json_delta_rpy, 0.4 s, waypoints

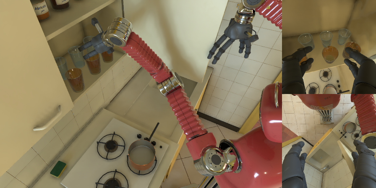R 320 62 1779, 0 0 -100, 0 100 0, 126, tips 18 -74 147, 18 74 147, -18 74 147, -18 -74 147. L 534 591 1774, 68 42 -61, 52 -85 0, 87, tips 18 51 147, 18 -53 147, -18 -53 147, -18 53 147. Camera -200 576 2232, 66 -18 -73, -27 -96 0

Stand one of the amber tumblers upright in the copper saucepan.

{"right": {"position": {"x": 0.5, "y": 0.1, "z": 0.2}}, "left": {"position": {"x": 42.3, "y": 19.8, "z": -34.8}, "rotation": {"roll": 1.9, "pitch": -2.8, "yaw": 2.6}, "grip": 0.60, "thumb": {"thumb_x": 0.0, "thumb_y": 1.0, "thumb_z": -0.5}, "index": {"index_x": 0.0, "index_y": 1.5, "index_z": 0.1}, "middle": {"middle_x": 0.0, "middle_y": 1.5, "middle_z": 0.1}, "ring": {"ring_x": 0.0, "ring_y": -1.5, "ring_z": 0.1}}}
